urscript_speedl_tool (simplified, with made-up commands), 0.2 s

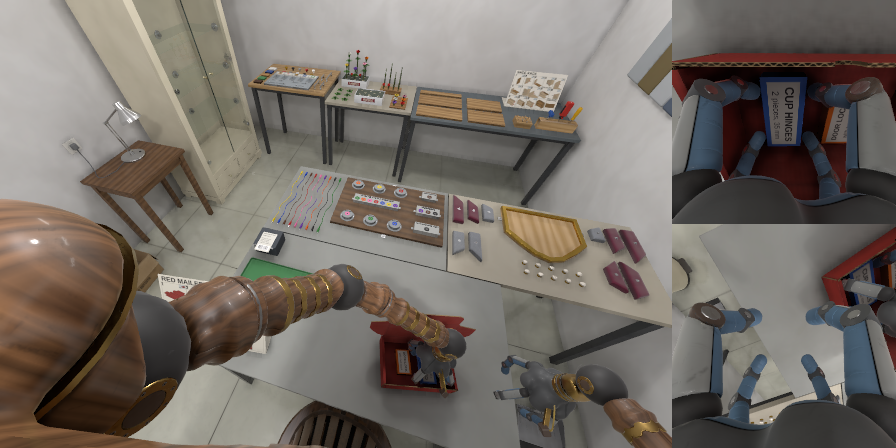R 556 954 122, -11 99 9, -15 -10 98, 90, tips 0 -55 179, 54 0 178, 0 55 179, -54 0 179. L 341 1105 227, 0 100 0, -75 0 -66, 96, tips 0 58 178, 58 0 178, 1 -57 179, -58 0 179. Base. Camera 1132, 0 76 64, 100 0 0

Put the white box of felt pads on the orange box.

right: speedl(in_tool([0.000, 0.000, 0.000, 0.00, 0.00, 0.00]), a=5)
right: rq_move(138)
right: set_thumb([0.000, 0.000, 0.000])
right: set_index([0.000, 0.000, 0.000])
right: set_middle([0.000, 0.000, 0.000])
right: set_ring([0.000, 0.000, 0.000])
left: speedl(in_tool([0.003, -0.001, -0.005, 0.00, 0.00, 0.00]), a=5)
left: rq_move(131)
left: set_thumb([0.000, -0.008, 0.000])
left: set_index([-0.005, -0.001, 0.000])
left: set_middle([0.001, 0.007, 0.000])
left: set_ring([0.000, 0.000, 0.000])
set_base([0.000, 0.000, 0.00])
